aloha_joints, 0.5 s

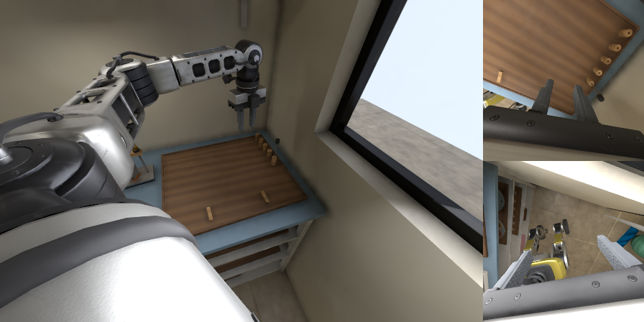R joints -4 131 43 131 -37 86 -124, 248 -206 407, 0 0 -100, 0 -100 0, 110. L joints 87 61 -82 80 -92 95 96, 489 396 222, -1 -1 -100, 97 -23 -1, 34. Torso joints 463. Base. Head 43 44. Camera 100 56 541, 53 49 -69, 68 -73 0
[1.510, 1.059, -1.434, 1.394, -1.607, 1.654, 1.671, 0.31, -0.062, 2.281, 0.742, 2.280, -0.645, 1.500, -2.162, 1.00, 0.463, 0.000, 0.000, 0.000, 0.751, 0.760]

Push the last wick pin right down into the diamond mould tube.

[1.511, 0.672, -1.442, 0.965, -1.654, 1.618, 1.611, 0.31, -0.062, 2.282, 0.743, 2.280, -0.644, 1.500, -2.161, 1.00, 0.463, 0.000, 0.000, 0.000, 0.750, 0.760]
